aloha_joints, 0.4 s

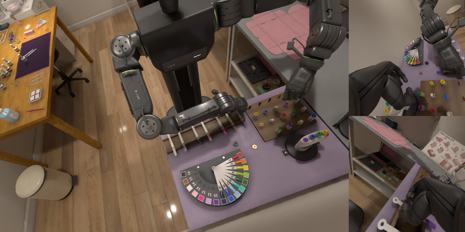R joints 62 8 -93 101 70 -51 2, 302 163 32, -17 -1 -98, -4 100 0, 6, tips 14 26 91, 15 53 92, 6 37 62, -8 34 55, -18 33 50. L joints 112 87 -109 123 104 -56 -21, 417 283 210, 0 0 -100, -59 80 0, 7, tips 14 -25 91, 15 -53 92, 6 -36 63, -8 -34 55, -18 -33 50. Torso joints 694. Base. Camera 684 -107 809, -51 -2 -86, 30 93 -20
[1.947, 1.518, -1.908, 2.153, 1.824, -0.976, -0.369, 0.08, 0.014, -0.025, 0.091, 0.015, -0.053, 0.092, 0.006, -0.036, 0.063, -0.008, -0.034, 0.055, -0.018, -0.033, 0.050, 1.080, 0.141, -1.630, 1.757, 1.224, -0.894, 0.031, 0.07, 0.014, 0.026, 0.091, 0.015, 0.053, 0.092, 0.006, 0.037, 0.062, -0.008, 0.034, 0.055, -0.018, 0.033, 0.050, 0.694, 0.000, 0.000, 0.000]

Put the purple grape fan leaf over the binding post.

[1.946, 1.518, -1.908, 2.153, 1.824, -0.976, -0.370, 0.08, 0.014, -0.025, 0.091, 0.014, -0.053, 0.092, 0.006, -0.036, 0.062, -0.008, -0.034, 0.055, -0.018, -0.033, 0.049, 1.068, 0.140, -1.636, 1.743, 1.219, -0.882, 0.018, 0.08, 0.014, 0.026, 0.091, 0.014, 0.053, 0.091, 0.006, 0.037, 0.062, -0.008, 0.034, 0.055, -0.018, 0.033, 0.050, 0.694, 0.000, 0.000, 0.000]
